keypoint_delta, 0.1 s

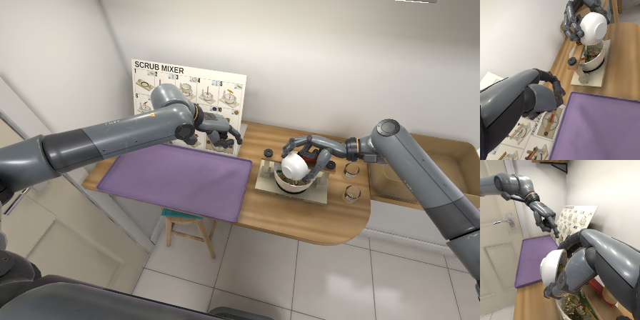R 159 537 391, -68 68 -29, -60 -27 75, 73, tips 17 0 124, 27 87 125, 6 93 125, -14 43 56. L -62 539 459, 0 100 -1, -85 -1 -52, 0, tips 35 -78 94, 29 -110 120, 6 -41 65, -13 -37 59. Base. Head 11 53. Camera 710, 0 80 61, 100 0 0

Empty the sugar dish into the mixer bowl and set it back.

R505502505482483504503492483t501511501i500494500m500495500r500500500 L500500500t500499500i500500500m500500500r500500500 B500500500 E499500
